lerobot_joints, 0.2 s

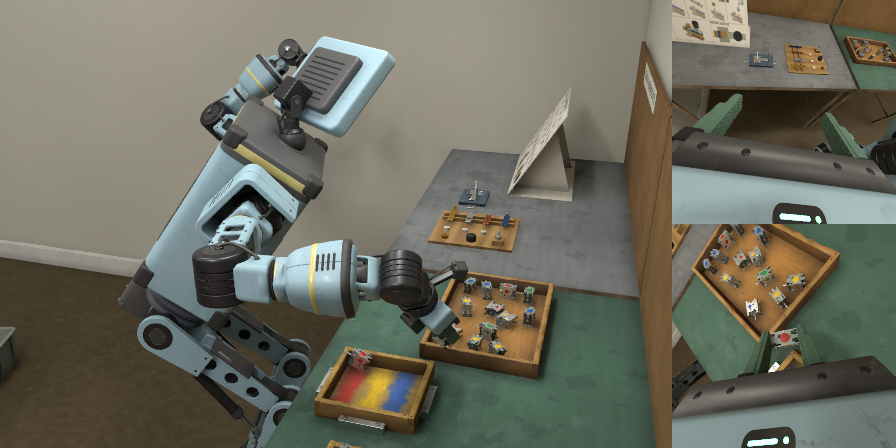R joints 79 99 -40 91 -49 71 -41, 469 -539 103, 43 49 -76, 57 -80 -20, 35. L joints 123 131 -47 111 -36 83 -34, 253 513 302, 72 -41 -56, -51 -86 -1, 110. Torso joints 279. Base. Camera 307 -1694 791, -3 92 -38, 100 3 -1
{"right_j1.pos": 79.0, "right_j2.pos": 99.3, "right_j3.pos": -40.3, "right_j4.pos": 90.7, "right_j5.pos": -49.1, "right_j6.pos": 70.9, "right_j7.pos": -41.4, "right_grip.pos": 32, "left_j1.pos": 123.1, "left_j2.pos": 131.5, "left_j3.pos": -46.7, "left_j4.pos": 110.8, "left_j5.pos": -36.0, "left_j6.pos": 82.8, "left_j7.pos": -34.0, "left_grip.pos": 100, "t1.pos": 278.9, "forward.pos": 0.0, "left.pos": 0.0, "turn_left.pos": 0.0}

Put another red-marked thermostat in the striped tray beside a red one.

{"right_j1.pos": 82.1, "right_j2.pos": 100.0, "right_j3.pos": -44.6, "right_j4.pos": 83.7, "right_j5.pos": -42.2, "right_j6.pos": 87.0, "right_j7.pos": -57.2, "right_grip.pos": 23, "left_j1.pos": 123.1, "left_j2.pos": 131.5, "left_j3.pos": -46.8, "left_j4.pos": 110.9, "left_j5.pos": -36.1, "left_j6.pos": 82.7, "left_j7.pos": -34.0, "left_grip.pos": 100, "t1.pos": 279.4, "forward.pos": -0.1, "left.pos": 0.0, "turn_left.pos": 0.0}
